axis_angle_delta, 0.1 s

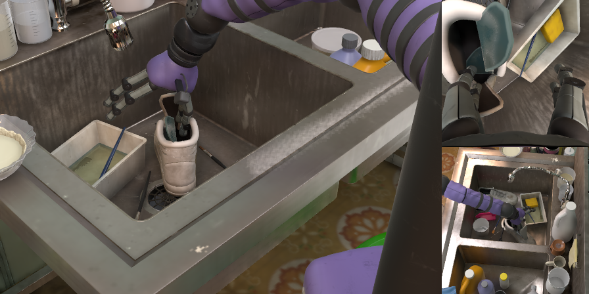R 649 409 125, 6 46 -88, -27 86 43, 126, tips 18 -74 147, 18 74 147, -18 74 146, -18 -74 147. Camera -308 276 796, 79 0 -61, 0 -100 0

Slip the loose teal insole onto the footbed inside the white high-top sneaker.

position: -1.2 -0.6 3.2; rotation: -0.34 0.92 -0.17 3.5; thumb: 0.0 0.0 0.0; index: 0.0 0.0 0.0; middle: 0.0 0.0 0.0; ring: 0.0 -0.1 0.0
